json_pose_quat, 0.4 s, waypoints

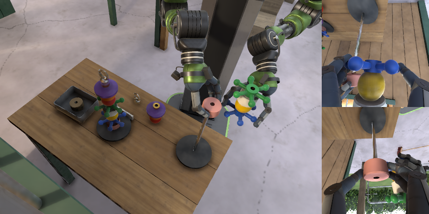R 499 8 321, 13 55 -82, -97 23 0, 49, tips 0 -33 145, 12 33 146, -12 33 146. L 450 112 268, 75 -34 -56, 41 91 0, 100, tips 0 58 146, 12 -60 147, -12 -58 147. Base. Camera 945 -41 880, -57 -13 -81, -29 96 5
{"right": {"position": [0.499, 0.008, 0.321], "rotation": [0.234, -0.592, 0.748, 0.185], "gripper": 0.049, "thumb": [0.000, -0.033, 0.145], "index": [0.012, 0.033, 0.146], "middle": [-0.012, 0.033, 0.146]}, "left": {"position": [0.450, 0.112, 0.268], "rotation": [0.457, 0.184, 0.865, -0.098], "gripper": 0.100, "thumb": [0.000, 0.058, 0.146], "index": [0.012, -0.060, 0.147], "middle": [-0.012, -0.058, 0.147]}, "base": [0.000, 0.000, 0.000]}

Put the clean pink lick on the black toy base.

{"right": {"position": [0.499, 0.008, 0.157], "gripper": 0.034, "thumb": [0.000, -0.020, 0.142], "index": [0.012, 0.023, 0.144], "middle": [-0.012, 0.022, 0.144]}, "left": {"position": [0.450, 0.112, 0.269], "gripper": 0.085, "thumb": [0.000, 0.034, 0.146], "index": [0.012, -0.038, 0.148], "middle": [-0.012, -0.041, 0.148]}}
